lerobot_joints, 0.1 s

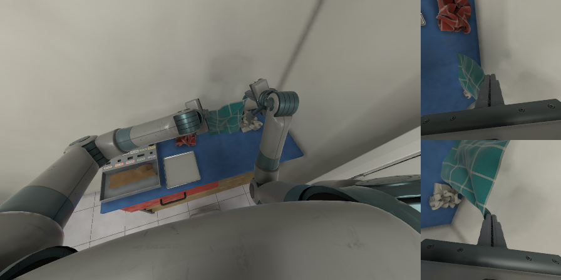R joints 15 1 10 138 6 -97 62, 609 -296 1146, 83 -2 -56, 53 38 76, 2. L joints 54 16 -79 117 13 -83 3, 601 -95 1076, 68 -34 -64, 72 18 67, 2. Torso joints 900. Base. Head -12 58. Camera 123 -15 1610, 51 -11 -85, -21 -98 0
{"right_j1.pos": 14.8, "right_j2.pos": 0.8, "right_j3.pos": 9.8, "right_j4.pos": 137.7, "right_j5.pos": 5.9, "right_j6.pos": -96.8, "right_j7.pos": 61.7, "right_grip.pos": 1, "left_j1.pos": 54.2, "left_j2.pos": 15.7, "left_j3.pos": -79.0, "left_j4.pos": 117.2, "left_j5.pos": 13.3, "left_j6.pos": -83.2, "left_j7.pos": 2.9, "left_grip.pos": 2, "t1.pos": 899.8, "forward.pos": 0.0, "left.pos": 0.0, "turn_left.pos": 0.0, "pan.pos": -12.0, "tilt.pos": 58.1}

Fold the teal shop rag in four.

{"right_j1.pos": 14.7, "right_j2.pos": -3.1, "right_j3.pos": 13.1, "right_j4.pos": 137.0, "right_j5.pos": 4.8, "right_j6.pos": -98.7, "right_j7.pos": 67.0, "right_grip.pos": 2, "left_j1.pos": 58.9, "left_j2.pos": 11.9, "left_j3.pos": -82.9, "left_j4.pos": 117.6, "left_j5.pos": 13.2, "left_j6.pos": -96.6, "left_j7.pos": 2.9, "left_grip.pos": 0, "t1.pos": 899.8, "forward.pos": 0.0, "left.pos": 0.0, "turn_left.pos": 0.0, "pan.pos": -12.0, "tilt.pos": 58.1}
